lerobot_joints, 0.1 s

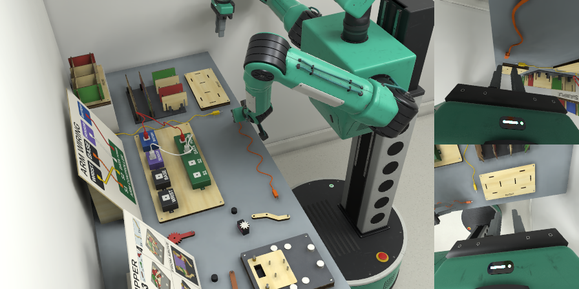R joints 127 98 -92 133 -74 112 -142, 332 -456 258, 14 0 -99, 0 -100 0, 25. L joints 124 -11 -135 122 148 23 151, 349 -190 64, 0 -77 -64, 100 0 0, 21. Torso joints 526. Base. Camera 802 1089 1143, -20 -72 -67, -95 32 -6
{"right_j1.pos": 127.0, "right_j2.pos": 97.7, "right_j3.pos": -91.9, "right_j4.pos": 132.6, "right_j5.pos": -74.0, "right_j6.pos": 112.0, "right_j7.pos": -141.9, "right_grip.pos": 23, "left_j1.pos": 124.4, "left_j2.pos": -11.0, "left_j3.pos": -135.4, "left_j4.pos": 122.4, "left_j5.pos": 147.7, "left_j6.pos": 23.5, "left_j7.pos": 151.4, "left_grip.pos": 19, "t1.pos": 525.5, "forward.pos": 0.0, "left.pos": 0.0, "turn_left.pos": 0.0}

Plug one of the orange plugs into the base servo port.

{"right_j1.pos": 127.0, "right_j2.pos": 97.6, "right_j3.pos": -91.9, "right_j4.pos": 132.6, "right_j5.pos": -74.0, "right_j6.pos": 112.1, "right_j7.pos": -141.9, "right_grip.pos": 23, "left_j1.pos": 122.7, "left_j2.pos": -12.5, "left_j3.pos": -134.7, "left_j4.pos": 119.9, "left_j5.pos": 148.2, "left_j6.pos": 22.4, "left_j7.pos": 150.6, "left_grip.pos": 19, "t1.pos": 524.9, "forward.pos": 0.0, "left.pos": 0.0, "turn_left.pos": 0.0}
